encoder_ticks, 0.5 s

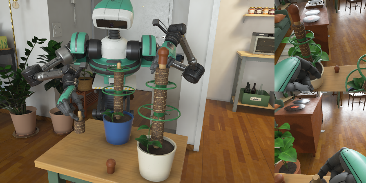R joints 62 47 -53 115 28 -68 104, 614 -105 163, 33 55 -77, 86 -51 1, 9, tips 15 29 124, 16 61 125, 7 45 63, -10 42 56, -22 42 51. L joints 62 55 -14 120 78 -91 53, 503 189 339, -2 -49 -87, -100 4 0, 42, tips 15 -7 125, 15 -86 126, 7 -43 74, -10 -40 66, -21 -39 60. Torso joints 156. Base. Camera 1390 81 516, -95 5 -30, 4 100 4
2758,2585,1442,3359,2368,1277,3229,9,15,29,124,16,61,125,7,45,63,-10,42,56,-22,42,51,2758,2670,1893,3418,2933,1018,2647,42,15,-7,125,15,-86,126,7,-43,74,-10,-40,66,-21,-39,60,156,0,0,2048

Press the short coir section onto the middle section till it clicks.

2910,2569,1517,3376,2612,1191,3070,0,17,45,119,18,47,120,7,45,63,-11,43,56,-22,42,50,2754,2671,1894,3419,2932,1020,2646,43,15,-7,125,15,-86,126,7,-44,73,-10,-40,66,-21,-39,60,157,0,0,2048
